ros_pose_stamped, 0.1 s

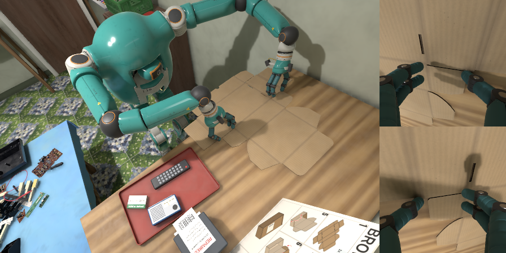R 565 84 847, 22 25 -94, -7 97 24, 60, tips 0 -39 146, 12 38 147, -12 38 147. L 568 416 847, 23 -25 -94, 6 97 -25, 59, tips 0 38 146, 12 -38 146, -12 -38 147. Base. Camera 883 -214 1523, -53 25 -81, 60 78 -16
right_pose: {position: {x: 0.5650, y: 0.0844, z: 0.8469}, orientation: {x: -0.020, y: 0.985, z: 0.124, w: 0.116}}
right_gripper: {position: 0.0596}
right_thumb: {thumb_x: 0.0000, thumb_y: -0.0391, thumb_z: 0.1457}
right_index: {index_x: 0.0115, index_y: 0.0375, index_z: 0.1465}
right_middle: {middle_x: -0.0115, middle_y: 0.0376, middle_z: 0.1465}
left_pose: {position: {x: 0.5677, y: 0.4162, z: 0.8470}, orientation: {x: 0.015, y: 0.985, z: -0.128, w: 0.116}}
left_gripper: {position: 0.0592}
left_thumb: {thumb_x: 0.0000, thumb_y: 0.0384, thumb_z: 0.1457}
left_index: {index_x: 0.0115, index_y: -0.0379, index_z: 0.1464}
left_middle: {middle_x: -0.0115, middle_y: -0.0379, middle_z: 0.1466}
base: {forward: 0.0000, left: 0.0000, turn_left: 0.000}

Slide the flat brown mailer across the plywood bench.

right_pose: {position: {x: 0.5606, y: 0.0825, z: 0.8397}, orientation: {x: -0.014, y: 0.986, z: 0.125, w: 0.105}}
right_gripper: {position: 0.0658}
right_thumb: {thumb_x: 0.0000, thumb_y: -0.0444, thumb_z: 0.1463}
right_index: {index_x: 0.0115, index_y: 0.0379, index_z: 0.1465}
right_middle: {middle_x: -0.0115, middle_y: 0.0379, middle_z: 0.1465}
left_pose: {position: {x: 0.5616, y: 0.4152, z: 0.8398}, orientation: {x: 0.011, y: 0.986, z: -0.134, w: 0.103}}
left_gripper: {position: 0.0624}
left_thumb: {thumb_x: 0.0000, thumb_y: 0.0413, thumb_z: 0.1465}
left_index: {index_x: 0.0115, index_y: -0.0376, index_z: 0.1465}
left_middle: {middle_x: -0.0115, middle_y: -0.0376, middle_z: 0.1465}
base: {forward: 0.0002, left: 0.0000, turn_left: 0.000}
